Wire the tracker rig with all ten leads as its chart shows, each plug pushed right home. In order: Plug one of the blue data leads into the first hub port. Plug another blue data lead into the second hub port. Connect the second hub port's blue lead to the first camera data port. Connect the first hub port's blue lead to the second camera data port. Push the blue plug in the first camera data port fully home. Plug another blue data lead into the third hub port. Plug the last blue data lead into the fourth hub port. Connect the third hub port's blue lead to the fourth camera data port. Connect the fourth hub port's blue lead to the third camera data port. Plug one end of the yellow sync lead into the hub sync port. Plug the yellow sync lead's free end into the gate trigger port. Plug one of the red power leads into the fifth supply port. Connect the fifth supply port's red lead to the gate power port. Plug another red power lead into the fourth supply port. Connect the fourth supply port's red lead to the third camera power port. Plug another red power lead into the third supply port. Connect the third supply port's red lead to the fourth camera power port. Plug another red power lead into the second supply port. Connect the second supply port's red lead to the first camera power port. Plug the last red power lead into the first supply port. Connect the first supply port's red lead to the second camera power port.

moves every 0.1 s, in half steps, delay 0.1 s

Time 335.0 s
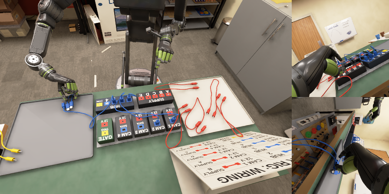C555 R412647348521564427596500528013t515527624i515567626m506543574r490541566l479539559e382585443 L519615378473569432494569572012t515473624i515434625m506457574r490459566l479461559e564621494

R499504491500500500500
R503500486
R505500485
R505500485
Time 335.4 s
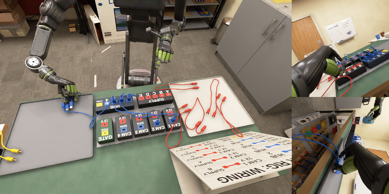C555 R412648345521564427596500528012t515528624i515567626m506543574r490541566l479539559e386587439 L519614378473569432494569572012t515473624i515434625m506457574r490459566l479461559e564621494

R505502490
hold
R502500499
R502502499t500499501
